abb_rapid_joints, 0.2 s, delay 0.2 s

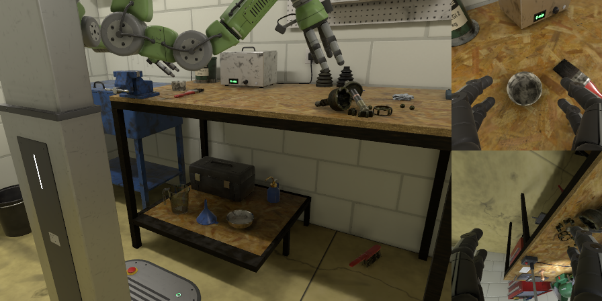R joints 57 -25 88 73 123 144 41, 321 -565 889, 23 -35 -91, 90 42 7, 126, tips 18 -74 147, 18 74 147, -18 74 147, -18 -74 147. L joints 27 39 30 30 69 -95 55, 743 352 801, 56 -43 -71, -61 -80 1, 101, tips 18 58 147, 18 -59 146, -18 -59 146, -18 59 146. Torso joints 731. Camera -532 -799 942, 79 52 -33, 54 -84 -3
T_ROB_R: MoveAbsJ [57.1,-25.1,88.5,72.8,123.1,144.5,41.5], vmax, fine, tool0;
T_ROB_R: g_MoveTo 126.1;
T_ROB_R: Set_thumb [18.4,-73.9,146.7];
T_ROB_R: Set_index [18.4,73.7,146.7];
T_ROB_R: Set_middle [-18.4,73.7,146.7];
T_ROB_R: Set_ring [-18.4,-73.7,146.7];
T_ROB_L: MoveAbsJ [26.7,39.3,30.3,30.3,69.0,-95.4,54.9], vmax, fine, tool0;
T_ROB_L: g_MoveTo 101.3;
T_ROB_L: Set_thumb [18.4,58.3,146.8];
T_ROB_L: Set_index [18.4,-59.0,146.4];
T_ROB_L: Set_middle [-18.4,-59.0,146.4];
T_ROB_L: Set_ring [-18.4,59.0,146.4];
Set_torso [731.2];

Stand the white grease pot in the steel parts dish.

T_ROB_R: MoveAbsJ [57.1,-25.1,88.4,72.9,123.1,144.4,41.5], vmax, fine, tool0;
T_ROB_R: Set_thumb [18.4,-73.8,146.7];
T_ROB_R: Set_ring [-18.4,-73.6,146.7];
T_ROB_L: MoveAbsJ [24.1,47.7,17.9,25.3,64.9,-83.2,45.9], vmax, fine, tool0;
T_ROB_L: g_MoveTo 90.2;
T_ROB_L: Set_thumb [18.4,53.7,146.8];
T_ROB_L: Set_index [18.4,-52.0,147.1];
T_ROB_L: Set_middle [-18.4,-52.0,147.1];
T_ROB_L: Set_ring [-18.4,51.9,147.1];
